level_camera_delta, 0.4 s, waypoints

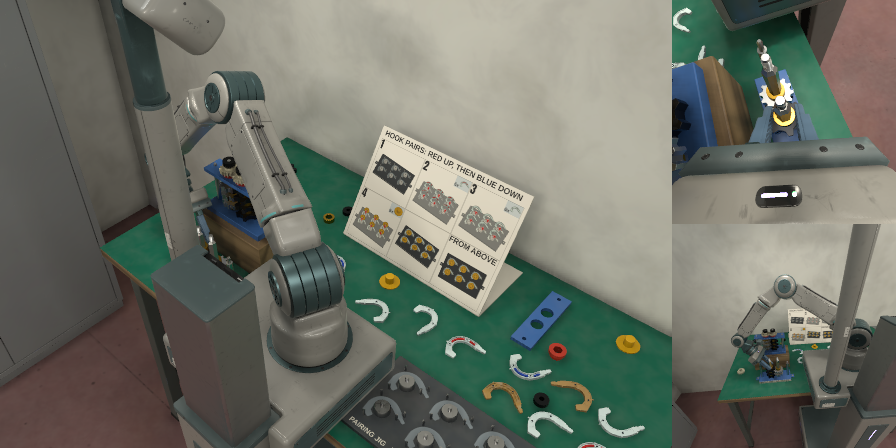R -328 1046 1133, 37 75 -56, -84 0 -55, 29. Base. Camera 1971, -1 66 75, 100 1 0

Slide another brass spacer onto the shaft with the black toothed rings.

R500503500500500500515 B500500500
